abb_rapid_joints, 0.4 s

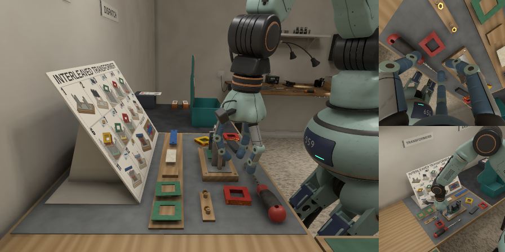R joints -27 29 110 -13 35 112, 401 197 89, 2 -6 -100, 26 -96 6, 44, tips 0 -54 147, 16 8 148, -17 8 148. Torso joints 264. Base. Camera 575 658 311, -13 -94 -31, -99 13 3
MoveAbsJ [-26.9,28.7,109.9,-12.9,35.3,112.3], vmax, fine, tool0;
g_MoveTo 43.9;
Set_thumb [0.0,-53.9,147.0];
Set_index [15.5,7.9,147.7];
Set_middle [-16.5,8.2,148.5];
Set_torso [264.0];
Set_base [0.0,0.0,0.0];

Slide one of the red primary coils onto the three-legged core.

MoveAbsJ [-27.5,33.3,108.6,-12.5,32.9,129.8], vmax, fine, tool0;
Set_index [15.6,8.4,148.5];
Set_middle [-16.9,8.4,148.2];
Set_base [-0.1,0.0,0.0];
